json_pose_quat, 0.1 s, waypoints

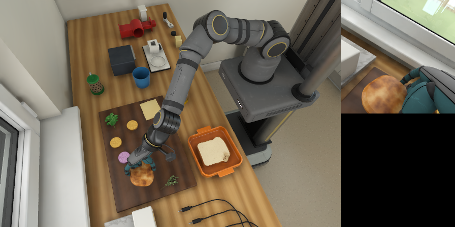R 616 267 85, 2 30 -95, 100 -6 0, 49, tips 12 -3 104, 13 80 102, 5 37 55. Base. Camera 584 506 800, -15 -51 -85, -96 29 0
{"arm": {"position": [0.616, 0.267, 0.085], "rotation": [0.102, -0.721, -0.676, -0.110], "gripper": 0.049, "thumb": [0.012, -0.003, 0.104], "index": [0.013, 0.080, 0.102], "middle": [0.005, 0.037, 0.055]}, "base": [0.000, 0.000, 0.000]}

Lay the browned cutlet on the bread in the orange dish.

{"arm": {"position": [0.508, 0.257, 0.085], "rotation": [0.098, -0.747, -0.647, -0.114], "gripper": 0.035, "thumb": [0.013, 0.006, 0.105], "index": [0.013, 0.072, 0.103]}, "base": [0.000, -0.001, 0.000]}
